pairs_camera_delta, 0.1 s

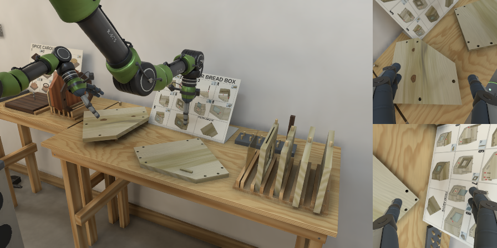R 10 -70 1354, 1 54 84, 19 -83 53, 126, tips 0 -75 146, 12 74 147, -12 74 147. L -378 -87 1329, 53 58 62, 14 66 -74, 126, tips 0 75 145, 12 -74 147, -12 -74 147. Base. Camera 654, 2 -91 -42

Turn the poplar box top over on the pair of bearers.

R: position x=+1 y=+1 z=+0 rotation rx=+0.0 ry=+0.0 rz=+0.2 index index_x=+0 index_y=+0 index_z=+0 middle middle_x=+0 middle_y=+0 middle_z=+0 | L: position x=+1 y=+1 z=+0 rotation rx=+0.0 ry=+0.0 rz=+0.1 | base forward=-44 left=+29 turn_left=+5.5
